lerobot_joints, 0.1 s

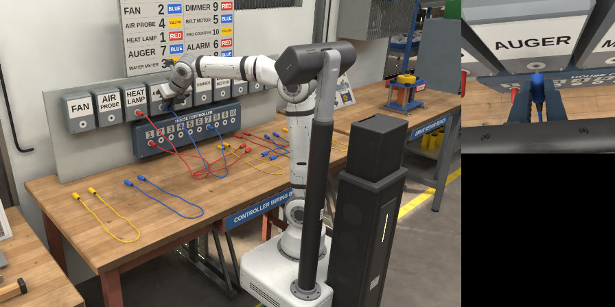R joints -22 3 91 -19 50 30, 602 158 223, 64 -1 -77, -1 -100 0, 15. Torso joints 213. Base. Camera -616 932 661, 68 -61 -40, -67 -75 1
{"j1.pos": -21.8, "j2.pos": 2.8, "j3.pos": 90.9, "j4.pos": -18.7, "j5.pos": 50.1, "j6.pos": 29.6, "grip.pos": 13, "t1.pos": 212.8, "forward.pos": 0.0, "left.pos": 0.0, "turn_left.pos": 0.0}

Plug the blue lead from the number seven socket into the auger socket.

{"j1.pos": -21.4, "j2.pos": 3.7, "j3.pos": 90.0, "j4.pos": -18.4, "j5.pos": 50.0, "j6.pos": 28.9, "grip.pos": 0, "t1.pos": 212.8, "forward.pos": 0.0, "left.pos": 0.0, "turn_left.pos": 0.0}
